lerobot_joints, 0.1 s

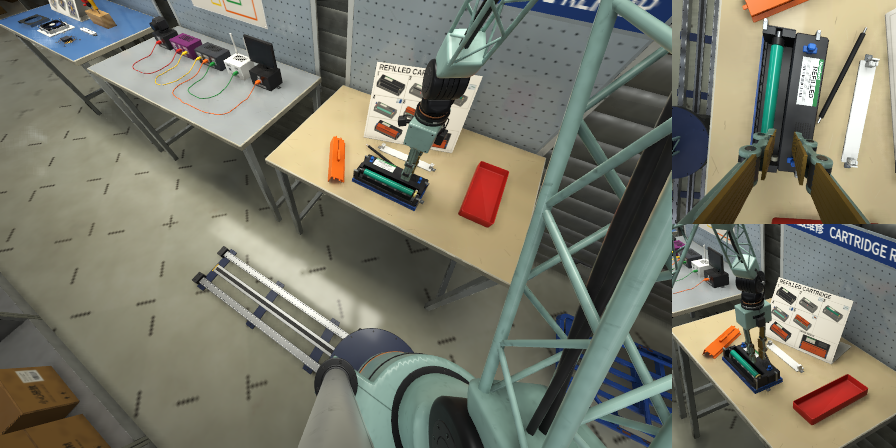R joints -27 39 114 -4 25 -59, 670 319 116, 5 -1 -100, 100 0 5, 30. Torso joints 148. Camera 35 245 759, 41 25 -88, 53 -85 0
{"j1.pos": -27.3, "j2.pos": 39.2, "j3.pos": 113.7, "j4.pos": -4.0, "j5.pos": 24.7, "j6.pos": -58.9, "grip.pos": 17, "t1.pos": 148.4}

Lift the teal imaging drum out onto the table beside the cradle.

{"j1.pos": -31.3, "j2.pos": 39.0, "j3.pos": 115.3, "j4.pos": -6.8, "j5.pos": 21.7, "j6.pos": -52.2, "grip.pos": 17, "t1.pos": 148.3}
